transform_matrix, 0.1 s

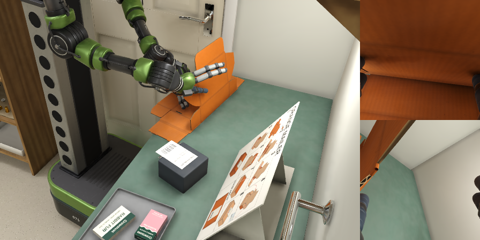R 567 29 199, 51 85 -14, 46 -13 88, 126, tips 0 -74 146, 12 74 147, -12 74 147. L 450 130 19, 72 -12 -68, 12 99 -5, 126, tips 0 75 146, 12 -74 147, -12 -74 147. Base. Camera 1040 -990 908, -40 67 -62, 85 52 2
right matrix: -0.728 0.462 0.507 0.567 0.511 -0.127 0.850 0.029 0.457 0.878 -0.143 0.199; gripper: 0.126; thumb: 0.000 -0.074 0.146; index: 0.012 0.074 0.147; middle: -0.012 0.074 0.147
left matrix: -0.684 0.120 0.719 0.450 0.044 0.991 -0.124 0.130 -0.728 -0.053 -0.683 0.019; gripper: 0.126; thumb: 0.000 0.075 0.146; index: 0.012 -0.074 0.147; middle: -0.012 -0.074 0.147
base: 0.000 0.000 0.000

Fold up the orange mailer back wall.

right matrix: -0.728 0.463 0.505 0.528 0.507 -0.133 0.852 0.034 0.462 0.876 -0.138 0.182; thumb: 0.000 -0.075 0.146
left matrix: -0.693 0.133 0.708 0.449 0.049 0.989 -0.138 0.130 -0.719 -0.061 -0.692 0.010; gripper: 0.118; thumb: 0.000 0.062 0.150; index: 0.012 -0.063 0.150
